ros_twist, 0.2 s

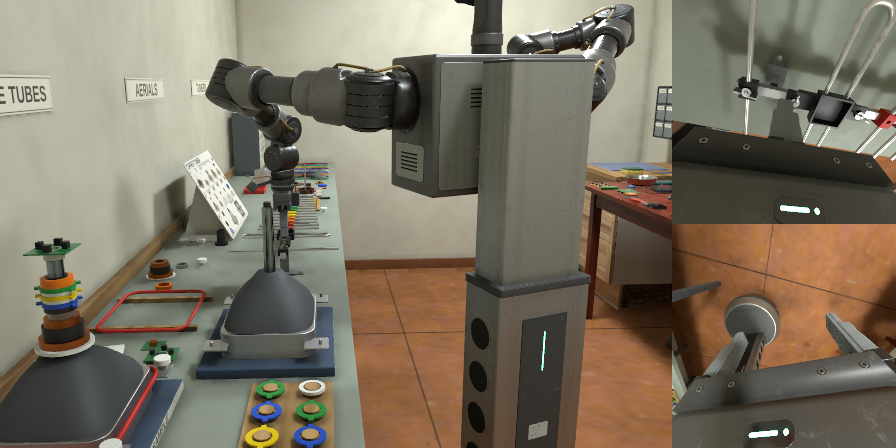R 398 -358 313, 0 0 -100, 11 -99 0, 110. L 529 307 115, 0 0 -100, 94 -34 0, 0. Base. Camera -1028 754 516, 91 -35 -23, -36 -93 -2

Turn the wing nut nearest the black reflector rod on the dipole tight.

right_twist: {linear: {x: 0.000, y: 0.000, z: 0.000}, angular: {x: 0.00, y: 0.00, z: 0.00}}
right_gripper: {position: 0.110}
left_twist: {linear: {x: 0.000, y: 0.000, z: 0.000}, angular: {x: 0.00, y: 0.00, z: 0.00}}
left_gripper: {position: 0.000}
cmd_vel: {linear: {x: 0.000, y: 0.000}, angular: {z: 0.00}}
